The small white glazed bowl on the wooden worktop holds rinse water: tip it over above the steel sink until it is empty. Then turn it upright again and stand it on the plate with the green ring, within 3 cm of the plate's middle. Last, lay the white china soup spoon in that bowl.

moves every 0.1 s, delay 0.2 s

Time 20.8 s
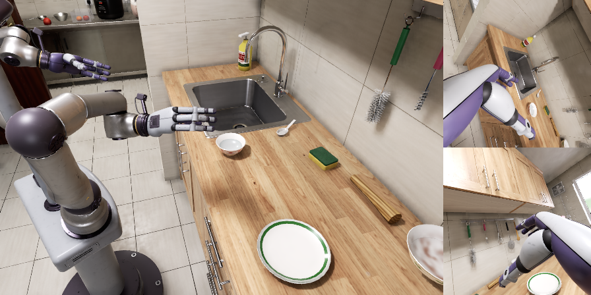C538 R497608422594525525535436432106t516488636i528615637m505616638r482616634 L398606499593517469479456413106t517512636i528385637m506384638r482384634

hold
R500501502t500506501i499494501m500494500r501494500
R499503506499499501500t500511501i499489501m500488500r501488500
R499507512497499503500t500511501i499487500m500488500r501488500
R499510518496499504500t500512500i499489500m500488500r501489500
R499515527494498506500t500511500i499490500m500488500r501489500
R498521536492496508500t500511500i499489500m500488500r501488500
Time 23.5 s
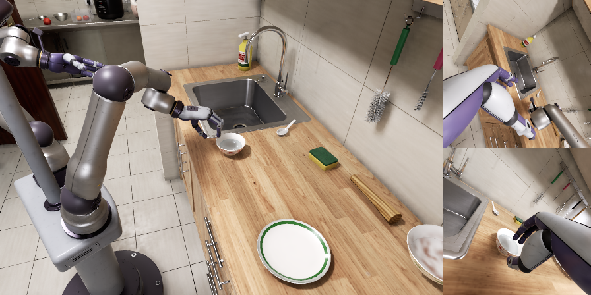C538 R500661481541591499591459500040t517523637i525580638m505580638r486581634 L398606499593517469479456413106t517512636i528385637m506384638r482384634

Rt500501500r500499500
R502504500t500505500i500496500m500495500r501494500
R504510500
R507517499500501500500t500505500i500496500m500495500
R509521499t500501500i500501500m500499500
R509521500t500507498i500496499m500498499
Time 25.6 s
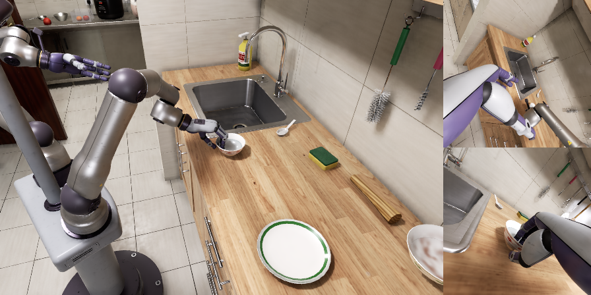C538 R505674481541591499591459499014t516536637i524566638m506567638r486573633 L398606499593517469479456413106t517512636i528385637m506384638r482384634

Rt500504500i500500499m500495500
Rt500504500m500495500
Rt500504500m500501500
Rt500504500m500501500
Rt500504500i500501501
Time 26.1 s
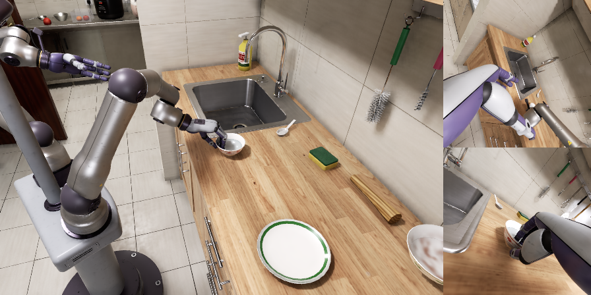C538 R506674481541591499591459499005t517542637i524565638m506562638r486573633 L398606499593517469479456413106t517512636i528385637m506384638r482384634

Rt500504500
R500500500500500499500t500504500i500501500
R500500500499500496500t500505500
R499499500499500492500t500506498i500495499m500497499
R499497500498500489500t502518492i499488496m500493497r500498500
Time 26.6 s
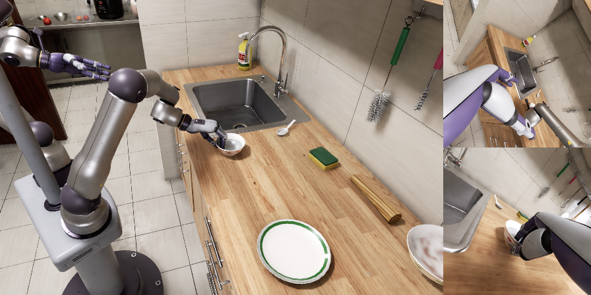C538 R506674481542591499591458499002t517547637i524566638m506564638r486574633 L398606499593517469479456413106t517512636i528385637m506384638r482384634

R499495501498499488500t503529485i498481493m500489495r500497499
R499491501498499489500t504532483i498480492m500489495r500496499
R499488501498500491500r500496499
R499486504
R499485505
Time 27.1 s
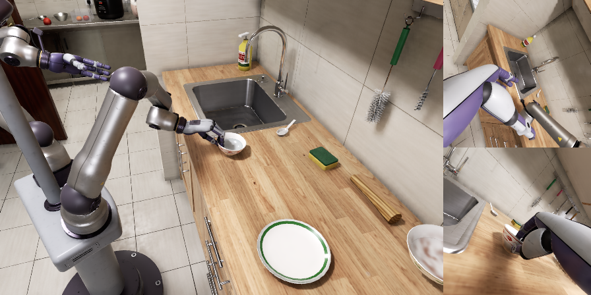C538 R506671481558581497581442501000t517550636i524564638m506562638r486572633 L398606499593517469479456413106t517512636i528385637m506384638r482384634

R500486505
R500490505500500499500
R500494503
R500497501
hold
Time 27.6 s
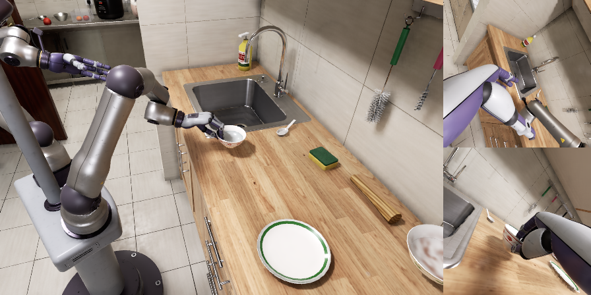C538 R505665484561580496580439501000t517550636i524564638m505562638r486571633 L398606499593517469479456413106t517512636i528385637m506384638r482384634

hold
hold
hold
hold
hold
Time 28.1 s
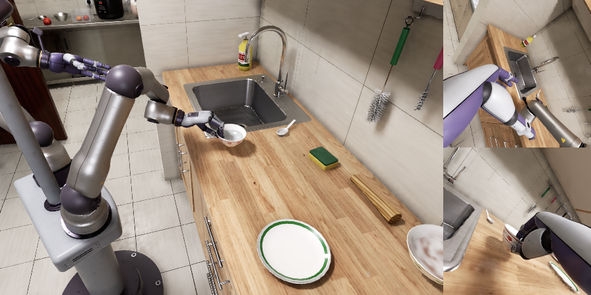C538 R506664484561579496580439501000t517550636i524564638m506562638r486571633 L398606499593517469479456413106t517512636i528385637m505384638r482384634

hold
R500497503500498500500
R499495508500495500500
R498493518500492499500
R497493528500490499500
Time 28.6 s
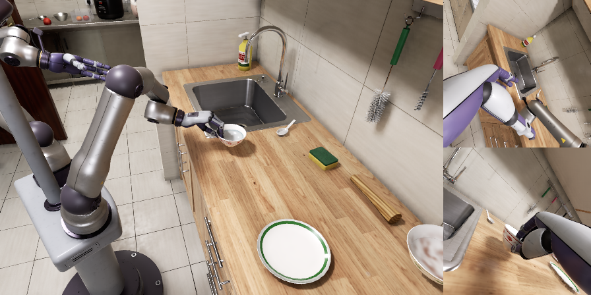C538 R506664485560580498580440503000t517550636i524564638m506562638r486571633 L398606499593517469479456413106t517512636i528385637m506384638r482384634

R496495539500489500500
R495496545500489500500
R495498549501490499500
R495500550501491499500
R495502550500491500500
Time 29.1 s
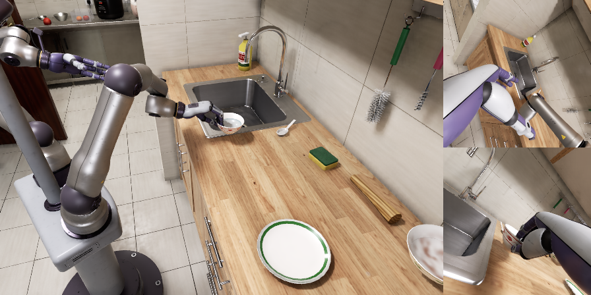C538 R503661504560580509578440518000t517550636i524564638m505562638r486571633 L398606499593517469479456413106t517512636i528385637m505384638r482384634

R495503551500491500500
R495504550501492499500
R494504551501493499500
R495505548
R496505545501498500500
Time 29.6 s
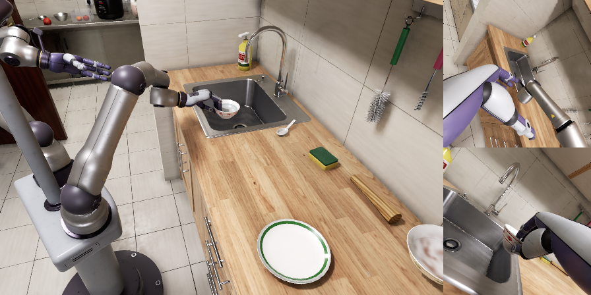C538 R501663532558579518574439529000t517550636i524564638m505562638r486571633 L398606499593517469479456413106t517512636i528385637m506384638r482384634

R496504538
R496502528
R498502518503500500500
R499501511505501501500
R500499508508502502500
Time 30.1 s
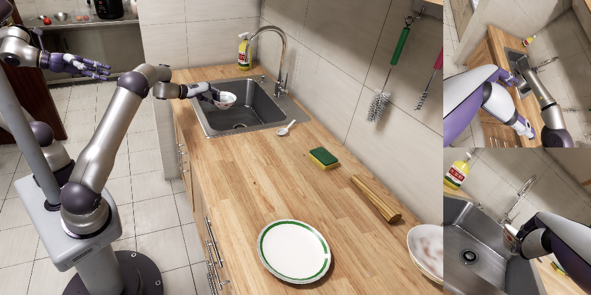C538 R498665552557580519574440531000t517550636i524564638m505562638r486571633 L398606499593517469479456413106t517512636i528385637m506384638r482384634

R499499508511503503500
R499499506514504504500
R499498503515504505500
R499498502516504506500
R500497502517504506500
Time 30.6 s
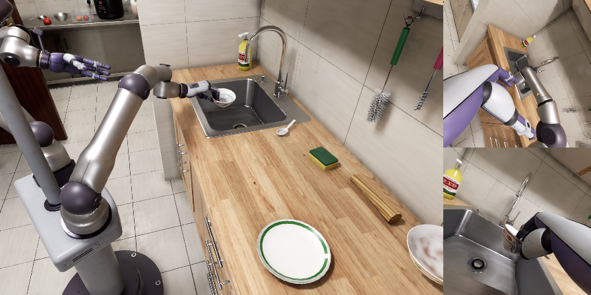C538 R498665557553578532579440515000t517550636i524564638m506562638r486571633 L398606499593517469479456413106t517512636i528385637m506384638r482384634

R500497502517505506500
R500497502517505506500
R499498502516505506500
R500498502516505506500
R500497502516505506500
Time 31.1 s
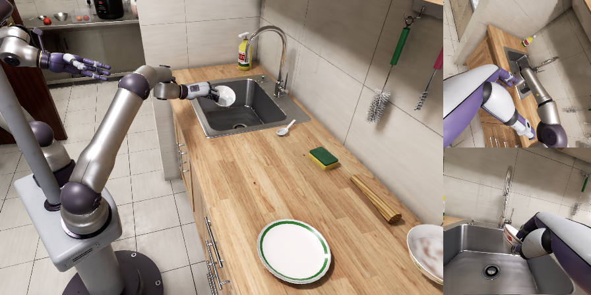C538 R497664559547571552586450490000t517550636i524564638m505562638r486570633 L398606499593517469479456413106t517512636i528385637m505384638r482384634

R500497501516504506500
R500497501517504506500
R500496501517505506500
R500497501517505506500
R500497501516505506500
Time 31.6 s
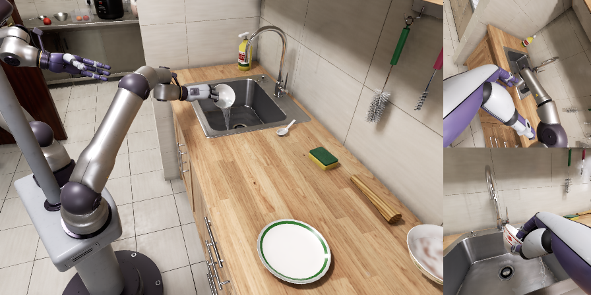C538 R497662561544558568590467470000t517550636i524564638m506562638r487570633 L398606499593517469479456413106t517512636i528385637m506384638r482384634

R501497501516505506500
R501496501517505506500
R500497500517504506500
R500497500516504506500
R501496500516505506500
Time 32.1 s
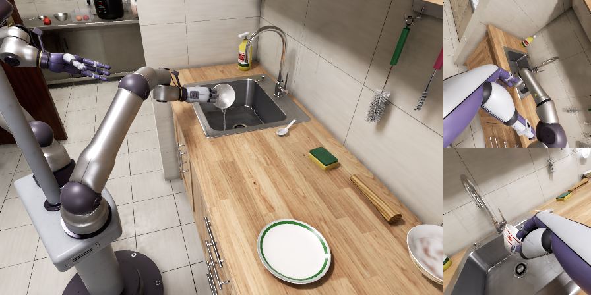C538 R497659562545540580589491455000t517550636i524564638m506562638r487570633 L398606499593517469479456413106t517512636i528385637m505384638r482384634

R501497500517505506500
R501497499517505506500
R501498499516504506500
R501498500513503505500
R501499500509503504500
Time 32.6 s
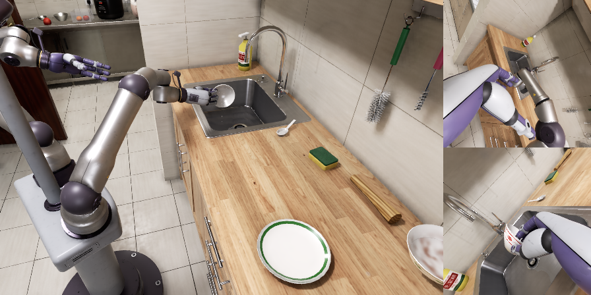C538 R498657562548519585584517449000t517550636i524564638m505562638r487570633 L398606499593517469479456413106t517512636i528385637m505384638r482384634

hold
hold
R500499500
hold
R500499500501500500500
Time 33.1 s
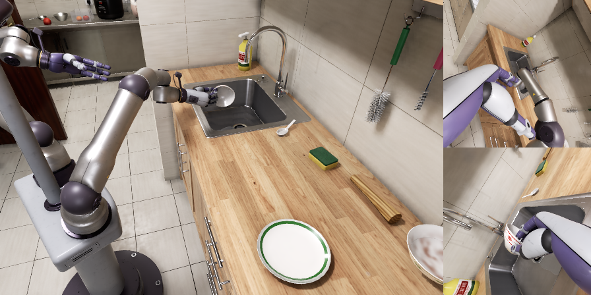C538 R498656562550512586581527448000t517550636i524564638m506562638r487569633 L398606499593517469479456413106t517512636i528385637m506384638r482384634

hold
hold
R499501500497499498500
R499502500493498497500
R499502501490497496500
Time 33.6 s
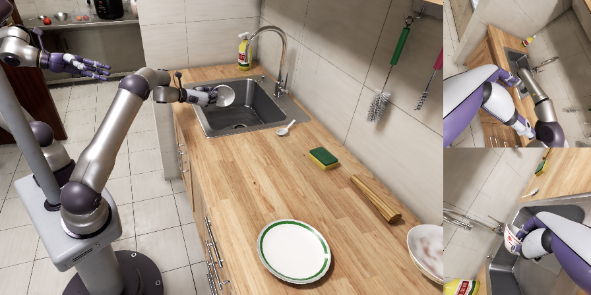C538 R498656562550512586582527449000t517550636i524564638m505562638r487569633 L398606499593517469479456413106t517512636i528385637m506384638r482384634

R500502501487496495500
R499502500485496494500
R499502500484496493500
R499503500484495493500
R500503500484495494500
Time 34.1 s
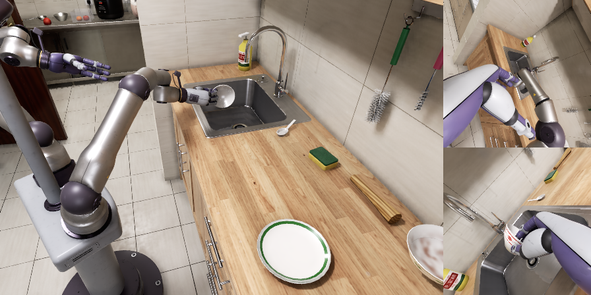C538 R498658562547527584586507450000t517550636i524564638m506562638r487569633 L398606499593517469479456413106t517512636i528385637m506384638r482384634

R499502500484496494500
R499502500484496493500
R499502499484495493500
R500502499483495494500
R500502498484495494500
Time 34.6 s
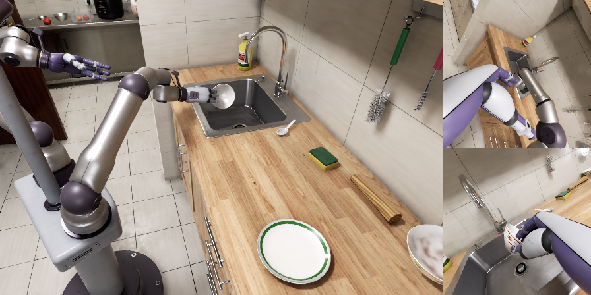C538 R497661561544547577589482459000t517550636i524564638m505562638r487569633 L398606499593517469479456413106t517512636i528385637m506384638r482384634

R501502496484495493500
R503500485484495493500
R506499474484496494500
R509496462484496494500
R511495454485496494500
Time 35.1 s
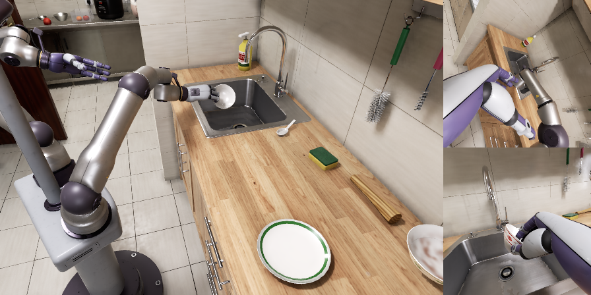C538 R498662556545563563589461476000t517550636i524564638m506562638r487569633 L398606499593517469479456413106t517512636i528385637m505384638r482384634

R513494450487497495500
R513495451488497495500
R513495451489497496500
R513495450489497496500
R513495450489497496500
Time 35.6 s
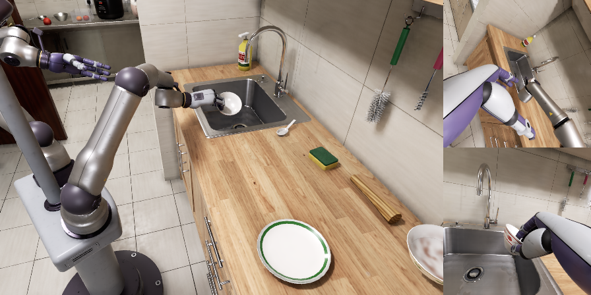C538 R505660530548573549585448494000t517550636i524564638m505562638r487570633 L398606499593517469479456413106t517512636i528385637m506384638r482384634

R512495450489498496500
R512495451490498496500
R513496450490498496500
R514496450489498496500
R513496451489499496500
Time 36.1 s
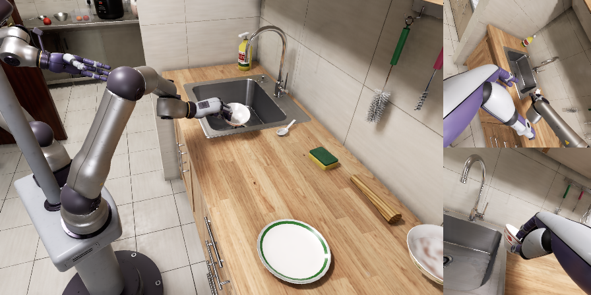C538 R512658502551577537581442510000t518550636i524564638m506562638r487570633 L398606499593517468479456413106t517512636i528385637m505384638r482384634

R513496450490500496500
R513496450490500496500
R513496450490500496500
R512496451490501497500
R513496451494503498500
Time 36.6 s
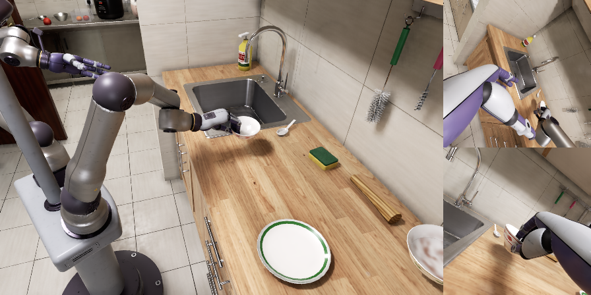C538 R520656474557579522576439523000t518550636i524564638m506562638r487570633 L398606499593517469479456413106t517512636i528385637m505384638r482384634

R513496450498505500500
R513497450500506500500
R513496450500507500500
R513497450500508500500
R514497449500508500500
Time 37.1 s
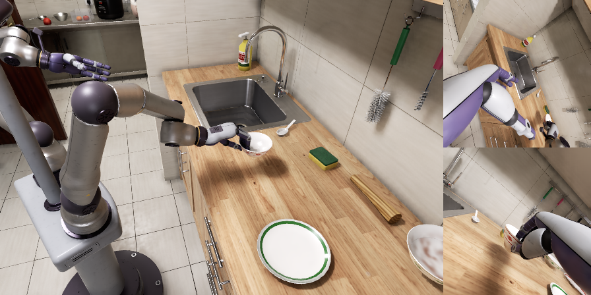C538 R527654447559580513577440522000t518550636i524564638m506562638r487570633 L398606499593517469479456413106t517512636i528385637m506384638r482384634

R514498450500509500500
R514498450500510500500
R514499451499511500500
R515500451499512500500
R515501452500513500500
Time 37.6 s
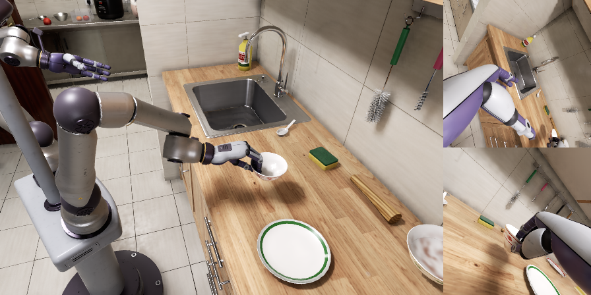C538 R535653419560580503580440509000t518550636i524564638m506562638r487570633 L398606499593517469479456413106t517512636i528385637m506384638r482384634

R515503451500515500500
R516505453499516500500
R516507455499518500500
R515509460499519500500
R514512466499518500500
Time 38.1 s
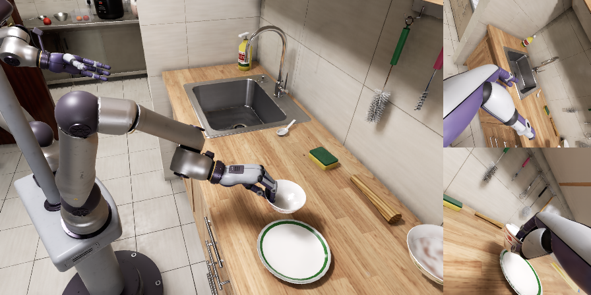C538 R544655391558581487580441488000t518550636i524564638m505562638r487570633 L398606499593517469479456413106t517512636i528385637m506384638r482384634

R513517473500517500500
R511521481500515500500
R507523490499511500500
R503521496499506500500
R501516499
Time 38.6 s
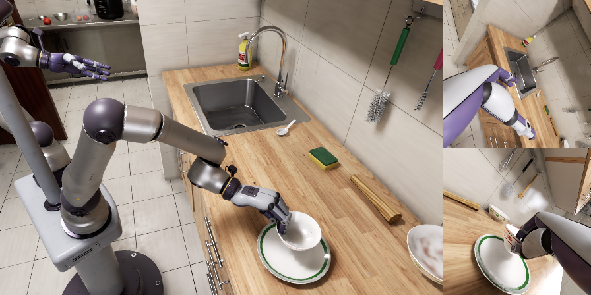C538 R550664375551581471573442464000t518550636i524564638m505562638r487570633 L398606499593517469479456413106t517512636i528385637m506384638r482384634

R500511499
R500506500
R500505500
hold
hold
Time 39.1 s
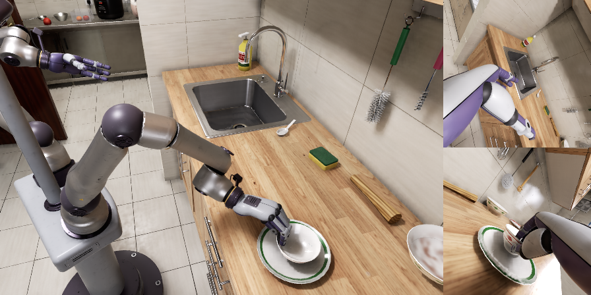C538 R551671374550581469571441462000t518550636i524564638m506562638r487570633 L398606499593517469479456413106t517512636i528385637m506384638r482384634

R500499501
hold
hold
hold
R500500500t501516493i499489496m500495497r500499500
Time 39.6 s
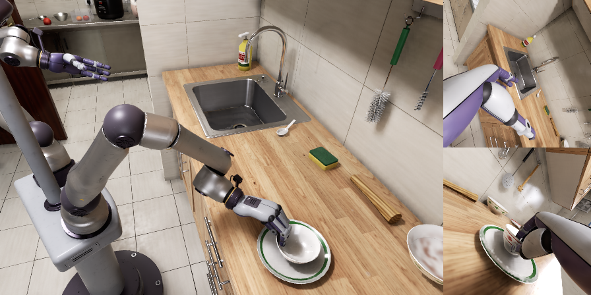C538 R551671374550581469572441462000t518550636i524564638m505562638r487570633 L398606499593517469479456413106t517512636i528385637m506384638r482384634

Rt500499500i500501500m500499500r500499500
Rm500501500r500501500
Rt500499500i500502500m500502500r500502500
Rt500499500i500502500m500503500r500503500
Rt500498500i500503500m500503500r500504500
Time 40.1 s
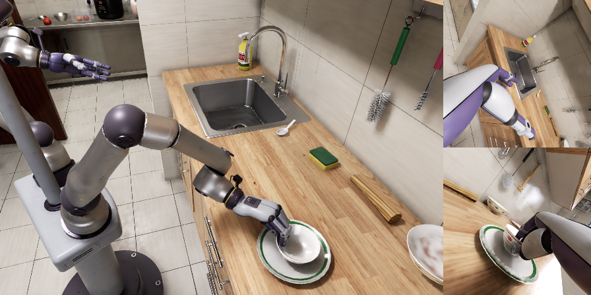C538 R551671374550581469571441462000t518547637i524566638m506563638r486570633 L398606499593517469479456413106t517512636i528385637m506384638r482384634

Rt499487500i501507500m500508500r499509500
Rt499481499i501509500m500509500r499512501
Rt499483499i501506499m500506499r499508501
Rt500492500i500501500m500502500r500503500
Rt500499501i500497500r500498500
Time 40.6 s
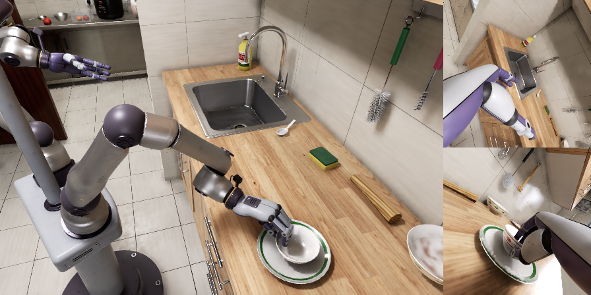C538 R551671374550581469571441462023t517534636i525574638m505572638r485582634 L398606499593517469479456413106t517512636i528385637m506384638r482384634

Rt500502501r500497500
Rr500496500
Rr500496500
R499498501r500495500
R497495502r500495500
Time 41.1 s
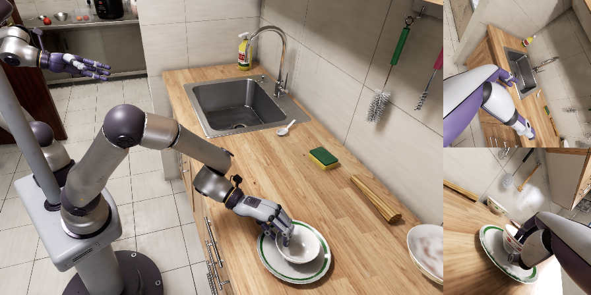C538 R551671374550581469571441462026t517530637i524572638m505573638r486579634 L398606499593517469479456413106t517512636i528385637m505384638r482384634

R494488504r500496500
R492477508
R498471517499499501500
R511472530499498502500
R520479540500497503500
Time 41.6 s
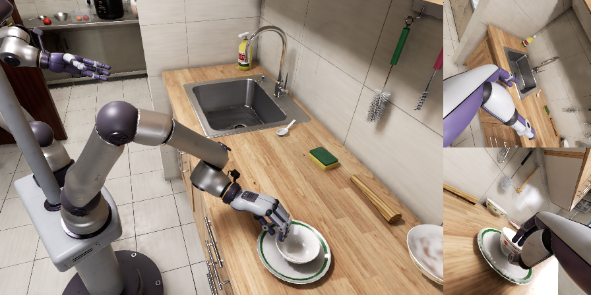C538 R548664377550581468571441462026t516530637i524572638m506573638r486574634 L398606499593517469479456413106t517512636i528385637m505384638r482384634

R523486545500496503500
R524492548500494503500
R523495549500494503500
R520497549500494502500
R518498552500494502500
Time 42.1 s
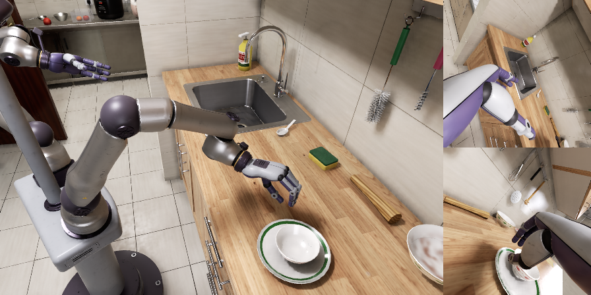C538 R559655400547583471577445468026t516530637i524572638m506573638r486573634 L398606499593517469479456413106t517512636i528385637m506384638r482384634

R516498552500494502500
R513499551500493503500
R510499552501493503500
R508500553501493502500
R506500554500492502500
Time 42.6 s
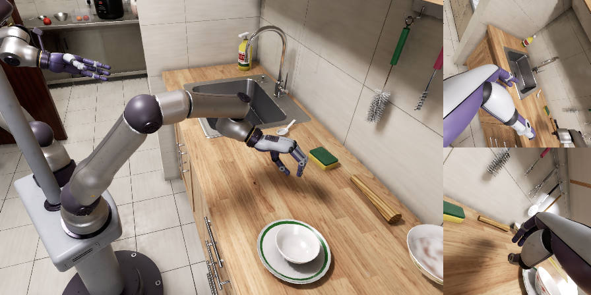C538 R567654429545586476583449477026t516530637i524572638m505573638r486573634 L398606499593517469479456413106t517512636i528385637m506384638r482384634

R504500553500492502500
R502501553501492502500
R500502553501492502500
R497501554501492502500
R495501554500492502500
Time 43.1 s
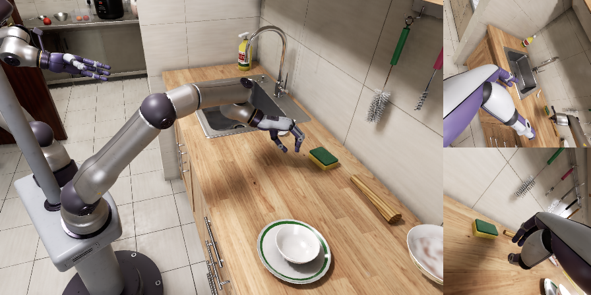C538 R569655458544588482588454489026t516530637i524572638m506573638r486573634 L398606499593517469479456413106t517512636i528385637m506384638r482384634

R494502553500492502500
R492503553501491502500
R490504553501491502500
R489506551500491502500
R489510549500491501500
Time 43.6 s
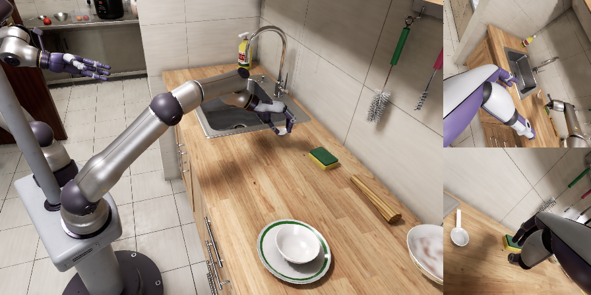C538 R566656488543590489590457503026t516530637i524572638m506573638r486573634 L398606499593517469479456413106t517512636i528385637m505384638r482384634

R492514542501493501500
R497516530501495501500
R501515515501497500500
R503510504
R502506501500499500500
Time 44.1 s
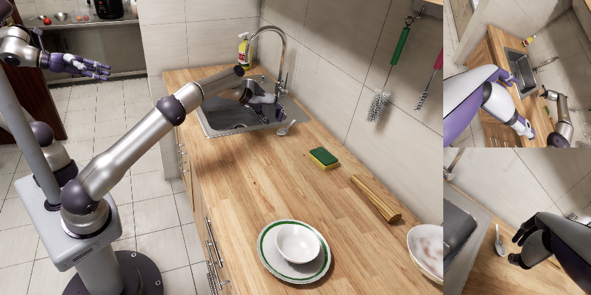C538 R562662510541591495590460514026t516530637i524572638m506573638r486573634 L398606499593517469479456413106t517512636i528385637m505384638r482384634

hold
hold
R505506499t500502500i500498500m500498500r500498500
R510513498t500505499i500496499m500498499
R513522498t500502500i500498500m500498500
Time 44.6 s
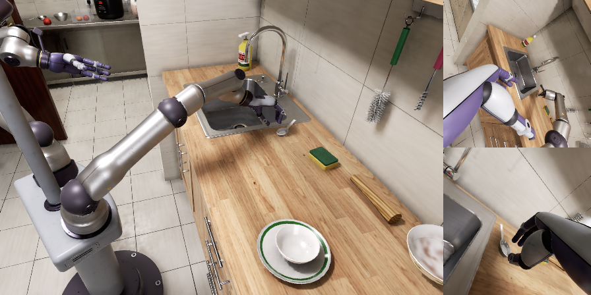C538 R562665510542591495590460515026t516530637i524572638m505573638r486573634 L398606499593517469479456413106t517512636i528385637m505384638r482384634

R512525498m500499500r500499500
R509523499501500500500
R505516500
R501509500
hold
